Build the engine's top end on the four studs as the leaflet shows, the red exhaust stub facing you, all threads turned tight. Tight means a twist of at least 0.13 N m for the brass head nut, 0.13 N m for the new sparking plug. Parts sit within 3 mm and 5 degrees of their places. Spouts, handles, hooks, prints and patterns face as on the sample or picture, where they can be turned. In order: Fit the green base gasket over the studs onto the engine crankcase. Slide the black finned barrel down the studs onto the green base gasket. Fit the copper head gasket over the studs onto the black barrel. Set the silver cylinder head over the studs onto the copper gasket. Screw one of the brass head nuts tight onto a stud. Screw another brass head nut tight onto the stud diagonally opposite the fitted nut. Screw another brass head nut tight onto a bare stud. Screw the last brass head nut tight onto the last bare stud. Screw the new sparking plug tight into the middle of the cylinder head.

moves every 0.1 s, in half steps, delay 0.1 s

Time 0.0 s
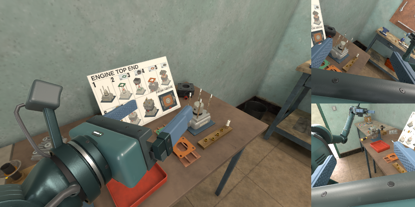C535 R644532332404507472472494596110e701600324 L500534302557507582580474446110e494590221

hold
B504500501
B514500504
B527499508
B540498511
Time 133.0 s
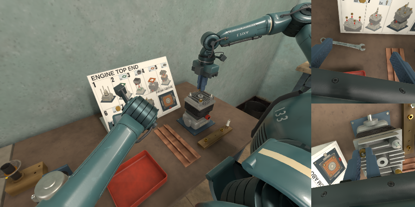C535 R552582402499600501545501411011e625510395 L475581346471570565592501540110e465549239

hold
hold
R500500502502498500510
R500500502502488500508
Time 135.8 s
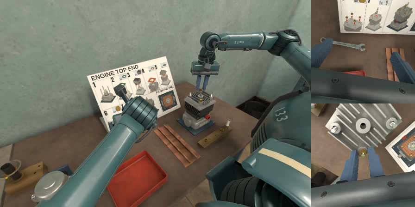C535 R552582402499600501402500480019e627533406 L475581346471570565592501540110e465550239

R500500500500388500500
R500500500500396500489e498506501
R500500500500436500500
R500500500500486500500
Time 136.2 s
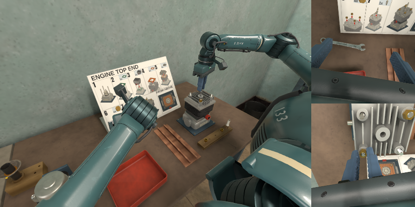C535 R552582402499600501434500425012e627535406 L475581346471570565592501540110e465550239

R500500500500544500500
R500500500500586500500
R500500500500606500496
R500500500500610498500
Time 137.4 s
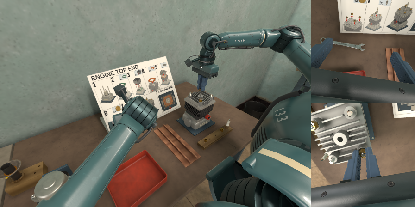C535 R552582402499600501458499591011e628529404 L475581346471570565592501540110e465550239

R498500500500612500500e498478491
R498500500500612500500
R500500500500612500500
R500500500500610500500
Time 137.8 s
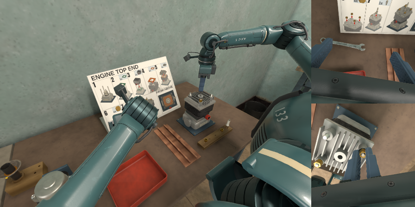C535 R552582402499600501546500589011e628524402 L475581346471570565592501540110e465550239

R500500502500610500500e496478491
R500500502500612500500
R500500502500612500500
R500500502500612500500
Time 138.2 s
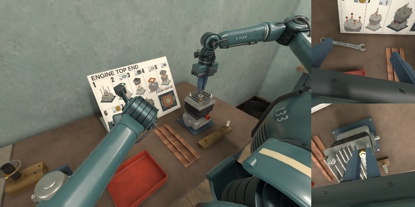C535 R552582402499600501596501529011e627520400 L475581346471570565592501540110e465549239

R500500502500612500500e493474486
R500500502500610500500
R500500502500610500500
R500500502500612500500
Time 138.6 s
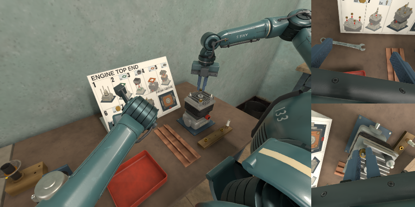C535 R552582402499600501587501451011e626515398 L475581346471570565592501540110e465549239

R500500502500612500500
R500500502500604500500
R500500502500568500500
hold
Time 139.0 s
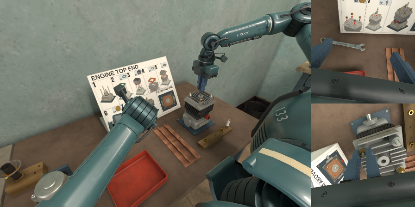C535 R552582402499600501537502407011e625511395 L475581346471570565592501540110e465549239

hold
hold
R500500502500498500510
R500500502500490500508
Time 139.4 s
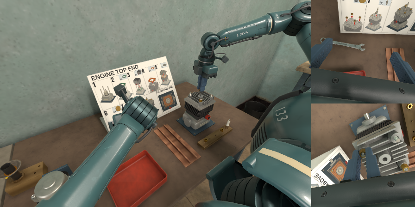C535 R552582402499600501535502406017e625511395 L475581346471570565592501540110e465549239

R500500500500458500500
R500500498500426500500e502512509
R500500498500408500500
R500500500500404498500
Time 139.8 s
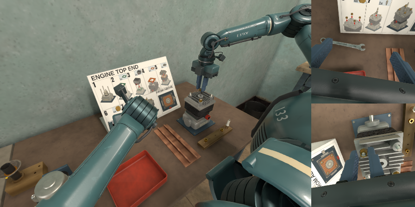C535 R552582402499600501572502431019e626513397 L475581346471570565592501540110e465549239

R500500500500402500500
R500500500500402500500
R500500500500404500500
R500500500500404500500
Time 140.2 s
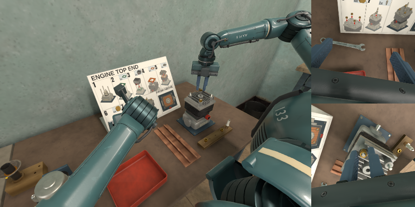C535 R552582402499600501600501495019e627518400 L475581346471570565592501540110e465549239

R500500500500404500500e502514507
R500500500500404500500
R500500500500404500500
R500500500500410500487
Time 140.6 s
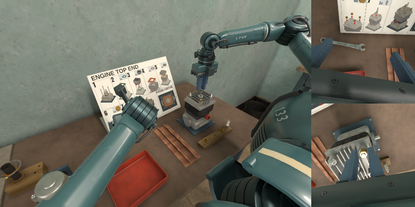C535 R552582402499600501585500553019e627520401 L475581346471570565592501540110e465549239

R500500500500444500500
R500500500500488500500
R500500500500536500500
R500500500500570500500
